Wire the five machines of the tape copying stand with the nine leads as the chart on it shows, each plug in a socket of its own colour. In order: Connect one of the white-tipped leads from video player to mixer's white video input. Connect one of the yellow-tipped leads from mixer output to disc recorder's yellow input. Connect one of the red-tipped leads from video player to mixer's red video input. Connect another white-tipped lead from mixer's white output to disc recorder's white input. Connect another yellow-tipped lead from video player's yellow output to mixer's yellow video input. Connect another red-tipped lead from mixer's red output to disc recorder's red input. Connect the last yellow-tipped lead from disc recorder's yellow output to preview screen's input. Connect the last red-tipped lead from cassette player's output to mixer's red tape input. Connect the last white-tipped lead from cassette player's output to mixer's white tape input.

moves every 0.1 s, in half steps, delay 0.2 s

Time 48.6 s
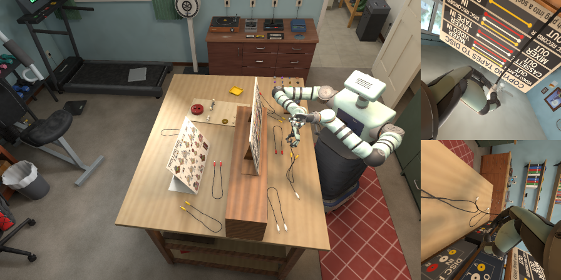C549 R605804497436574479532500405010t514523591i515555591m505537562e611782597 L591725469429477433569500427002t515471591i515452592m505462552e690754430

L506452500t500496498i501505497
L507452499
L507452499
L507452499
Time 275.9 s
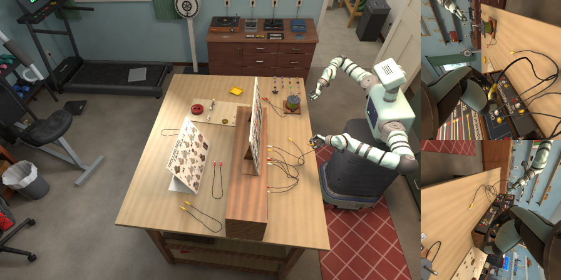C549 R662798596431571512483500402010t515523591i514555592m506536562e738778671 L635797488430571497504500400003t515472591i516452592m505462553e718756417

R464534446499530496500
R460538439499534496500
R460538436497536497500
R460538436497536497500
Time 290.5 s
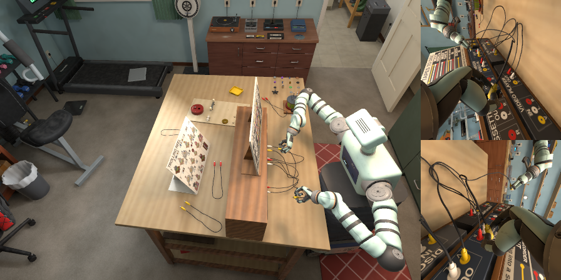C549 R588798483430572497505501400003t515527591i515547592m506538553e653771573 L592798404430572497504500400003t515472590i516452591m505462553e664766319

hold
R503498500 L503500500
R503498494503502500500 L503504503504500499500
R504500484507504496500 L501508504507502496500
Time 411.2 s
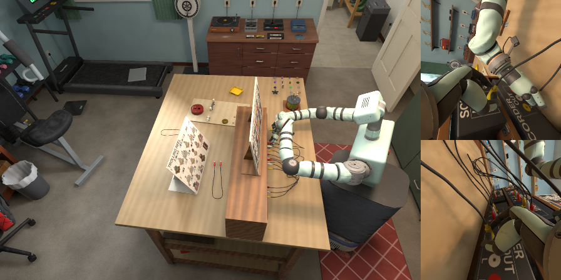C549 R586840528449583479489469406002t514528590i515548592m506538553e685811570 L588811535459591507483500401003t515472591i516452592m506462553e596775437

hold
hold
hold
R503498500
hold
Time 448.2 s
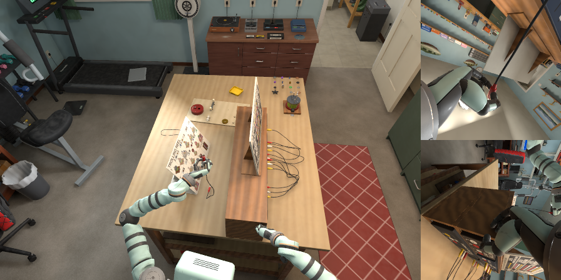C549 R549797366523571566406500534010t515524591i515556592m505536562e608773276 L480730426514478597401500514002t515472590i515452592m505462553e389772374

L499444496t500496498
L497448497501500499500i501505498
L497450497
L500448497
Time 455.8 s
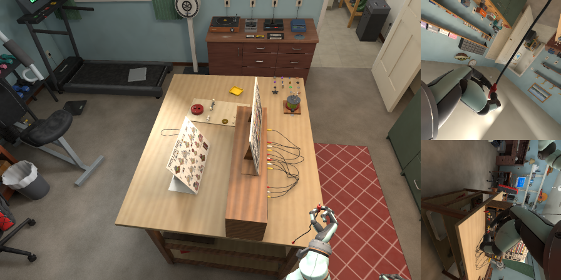C549 R663795313500571571400501500010t515524591i515556592m505536562e752774248 L578697345479474594402501479003t515472590i515452592m505462553e524753272

B556489499
R511500489 B557490499
B556490500
B553491500
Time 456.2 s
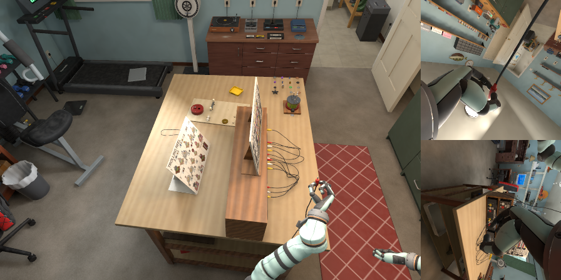C549 R669797339500571570400500500010t515524591i515556592m505536562e758772269 L585697371479474594402500479003t515472591i516452592m505462553e529752296

B547492500
B539493499
B530494499
R510500490500500500500 B519496500
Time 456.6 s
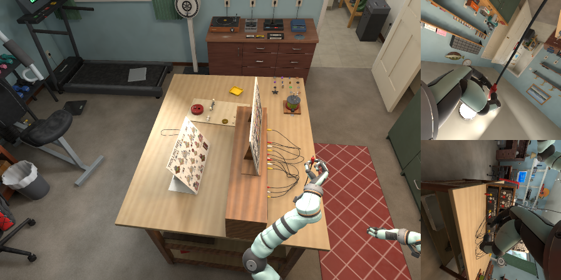C549 R672797362500571570400500500010t515524591i515556592m505536562e762772292 L587698395479474594402501479003t515472591i516452592m505462553e532752319

R509500492 B508499500
hold
hold
hold
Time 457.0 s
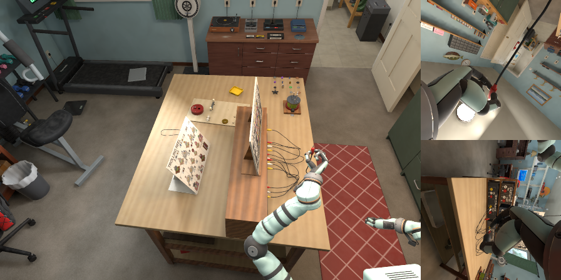C549 R675796371500571570400500500010t515524591i515556592m505536562e763771301 L590697404479474594402500479003t515472591i516452592m505462553e534752328

hold
hold
hold
hold
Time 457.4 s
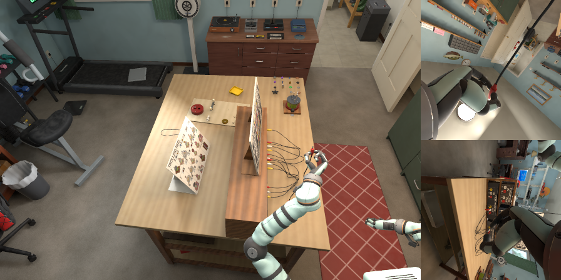C549 R674796370500571570400500500010t515524591i515556592m505536562e763772301 L589697403479474594402501479003t515472591i516452592m505462553e534752329

hold
hold
L506500497
L506500497
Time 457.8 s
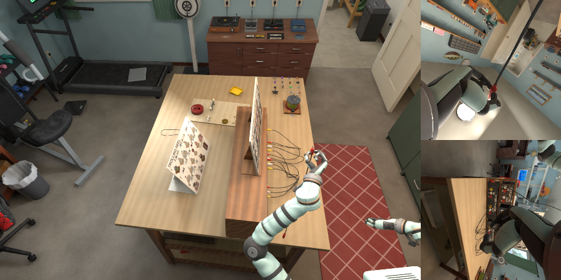C549 R674796370500571570400500500010t515524591i515556592m505536562e763772301 L589697403479474594402501479003t515472591i516452592m505462553e534752329

hold
hold
R497508503499504501500 L509502497
R486514508499508501500 L514502500
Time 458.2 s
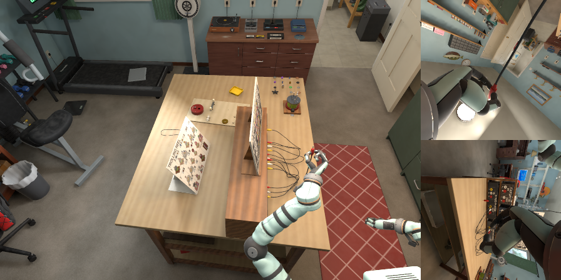C549 R674796371500571570400500500010t515524591i515556592m505536562e763772301 L590697402479474594402500479003t515472591i516452592m505462553e534752328

R467522518497514500500 L524502504
R449530528496522501500 L531502506
R435536533494528503500 L537504506
R426540536496532501500 L541504505
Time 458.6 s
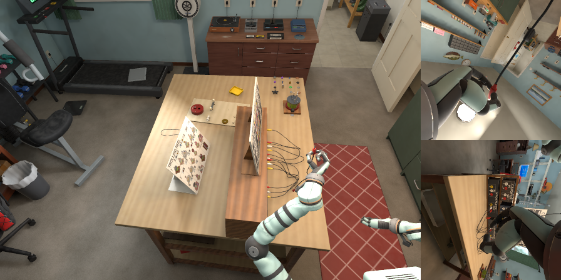C549 R670799373505572569400501506010t515524591i515556592m505536562e760776309 L592697403479474594402500479003t515472591i516452592m505462553e536752330

R426538536496532501500 L542502506
R430536532496530501500 L542502506
R447530524497522503500 L544502505
R464520515500516503500 L544502505
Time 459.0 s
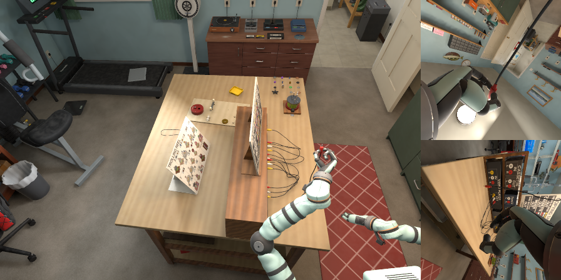C549 R654807381519575563404500529010t515524591i515556592m505536562e743785329 L600697405479474594402500479003t515472591i516452592m505462553e542751333

R483512508 L545502503
R497506503500502500500 L544502505
L542502506
L542504506
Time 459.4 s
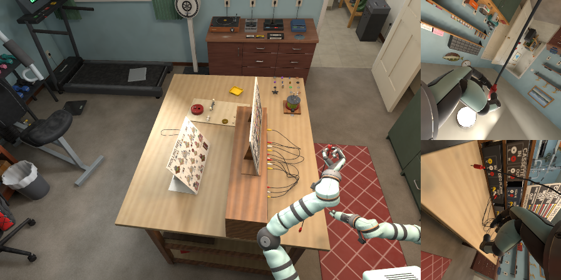C549 R645811385527576559409500541010t515524591i515556592m505536562e731789337 L608698406479474594402500479003t515472591i516452592m505462553e549750336

L537510506500498500500
L531514503
L523518503
L514522500
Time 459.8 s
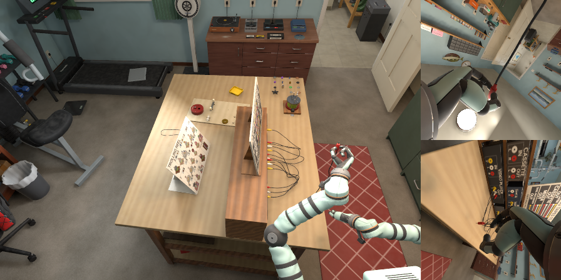C549 R645812386527576559409500541010t515524591i515556592m505536562e731789337 L617698408479474594402500478003t515472591i516452592m505462553e556750339

L507522499
L504518499
L503514500
L504514499
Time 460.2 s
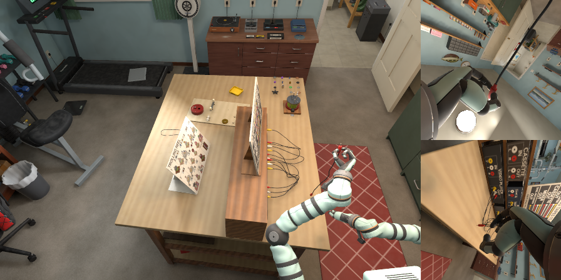C549 R645812386527576559409500541010t515524591i515556592m505536562e731789337 L620703408479474594402500478003t515472591i516452592m505462553e557753340

L504518499
L500524497499500501500
L493536490496500501500
L483546483493500499500
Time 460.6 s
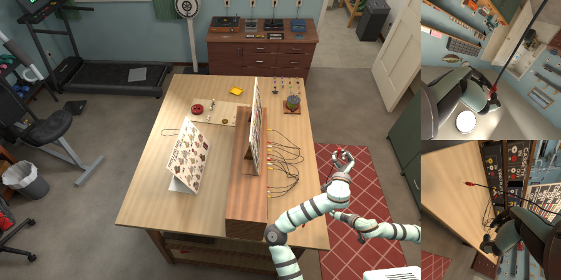C549 R645812385527576559409500541010t515524591i515556592m505536562e731789337 L620706408479474594402501478003t515472591i516452592m505462553e556755341

L473556476492500497500t501494497
L466562469489500497500t501493497i501506497
L464568466483500497500t501492497i501507496
L462574467476500496500t501491496
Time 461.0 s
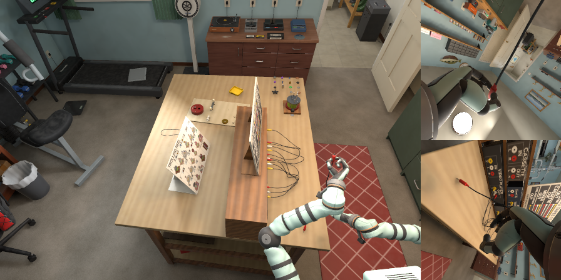C549 R645812386527576559409500541010t515524591i515556592m505536562e731789337 L615716405479478595402500478003t515472591i516452592m505462553e549761340

L461578468472500494500i502509495
L459580470470500493500t501490495i502510494
L458582471468500493500
L458584471466500494500
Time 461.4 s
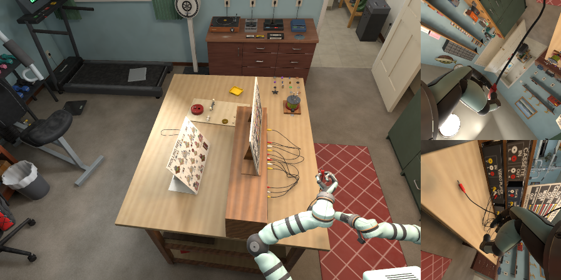C549 R645812385527576559409500541010t515524591i515556592m505536562e731789337 L606733397479494597402500478002t515472591i515452591m505462553e537767335

L459584470466500494500
L459584470465500493500
L461582468465500493500
L461582468465500493500
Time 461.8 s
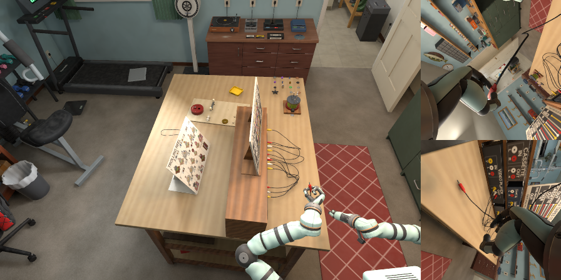C549 R645812386527576559409500541010t515524591i515556592m505536562e731789337 L595752391479518596402500479002t515472591i515452591m505462553e524771325

L461584471465500493500
L461584471465500493500
L464584471465502493500
L464582471466502494500
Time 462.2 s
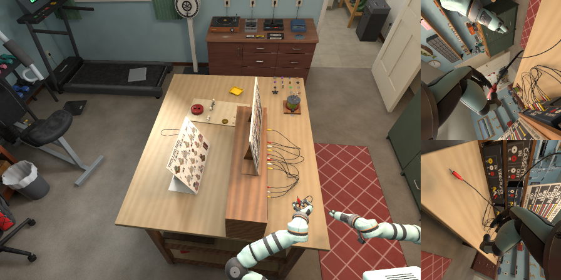C549 R645812385527576559409500541010t515524591i515556592m505536562e731789337 L585771384481543588402500479002t515472591i515452591m505462553e514772313

L468576473470500495500
L475566477473500495500
L485548484479500498500
L494530491487500498500
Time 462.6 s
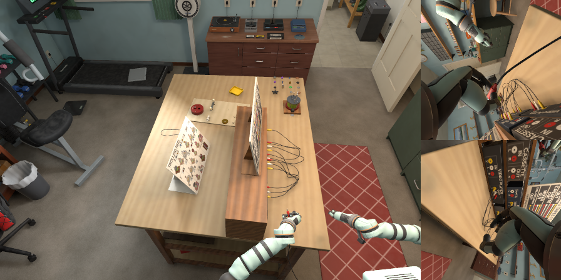C549 R645812385527576559409500541010t515524591i515556592m505536562e731789337 L576790378484563576402501479002t515472590i515452591m505462553e506771300

L501516496493500499500t500491496i501508496
Lt500494498i501505498
Lt500496498i501504498
hold
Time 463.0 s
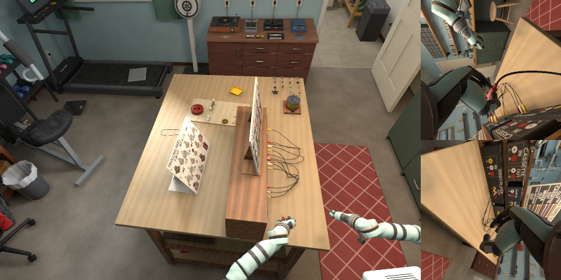C549 R645812386527576559409500541010t515524591i515556592m505536562e731789337 L572797375486571569402501479002t515472590i515452591m505462553e505770295

hold
hold
hold
R506506500 L513506499
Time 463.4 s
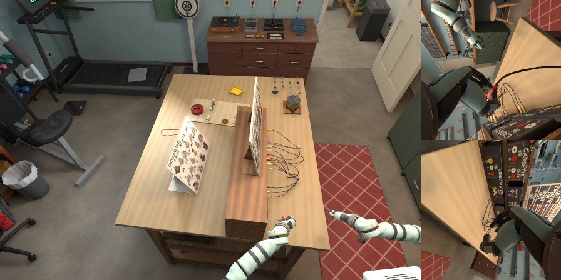C549 R645812385527576559409500541010t515524591i515556592m505536562e731789337 L571797375486571569402500479003t515472591i516452592m505462553e505770295

R508506500 L514508500499502501500
R508504500
hold
hold
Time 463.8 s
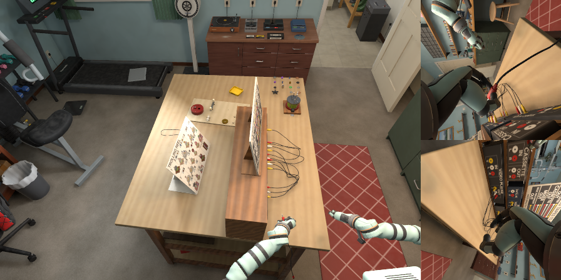C549 R645812386527576559409500541010t515524591i515556592m505536562e731789337 L572797375486571569402500479003t515472591i516452592m505462553e505771296

hold
R503502500
hold
hold
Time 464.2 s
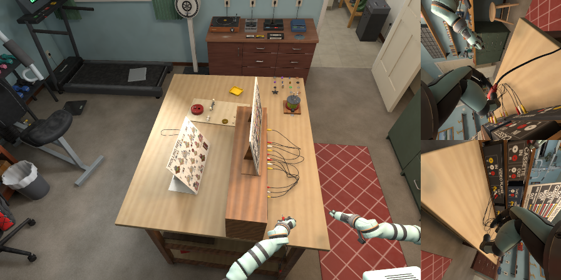C549 R645812386527576559409500541010t515524591i515556592m505536562e731789337 L572798375486571569402500480003t515472591i516452592m505462553e505771296

hold
R504502499
hold
hold
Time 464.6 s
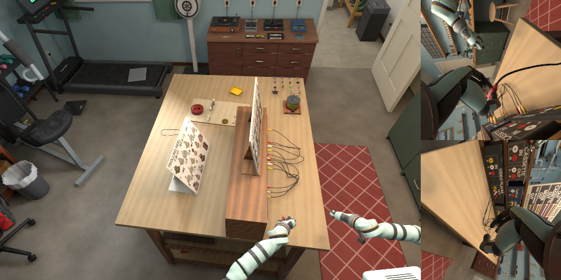C549 R645812386527576559409500541010t515524591i515556592m505536562e731789337 L572798375486571569402500480003t515472591i516452592m505462553e505771296

hold
hold
hold
hold
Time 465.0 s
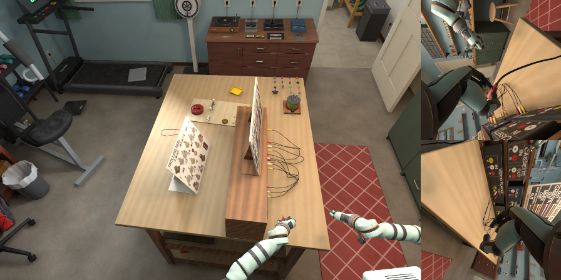C549 R645812386527576559409500541010t515524591i515556592m505536562e731789337 L572798375486571569402500480003t515472591i516452592m505462553e505771296

hold
hold
hold
hold
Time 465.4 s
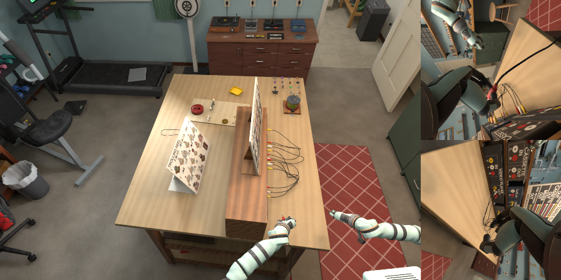C549 R645812386527576559409500541010t515524591i515556592m505536562e731789337 L572798375486571569402500480003t515472591i516452592m505462553e505771296

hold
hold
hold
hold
